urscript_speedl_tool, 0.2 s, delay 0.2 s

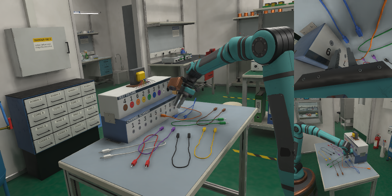R 139 408 1299, -52 85 -9, 56 26 -79, 24. Camera 481, -2 26 97, 100 9 0

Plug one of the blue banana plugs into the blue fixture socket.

speedl(in_tool([0.027, 0.020, 0.072, -0.05, -0.87, 0.01]), a=5)
rq_move(207)
